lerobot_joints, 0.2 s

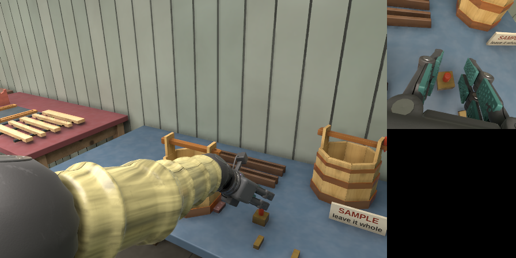R joints 127 70 33 113 37 34 76, 801 -474 93, 78 0 -62, 0 -100 -1, 38. Torso joints 592. Camera 274 -903 563, 54 75 -37, 80 -59 -3
{"j1.pos": 127.3, "j2.pos": 70.1, "j3.pos": 32.9, "j4.pos": 113.0, "j5.pos": 37.0, "j6.pos": 33.5, "j7.pos": 75.8, "grip.pos": 34, "t1.pos": 591.5}

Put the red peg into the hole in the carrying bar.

{"j1.pos": 125.6, "j2.pos": 69.1, "j3.pos": 33.6, "j4.pos": 111.9, "j5.pos": 36.0, "j6.pos": 32.8, "j7.pos": 77.1, "grip.pos": 30, "t1.pos": 591.5}
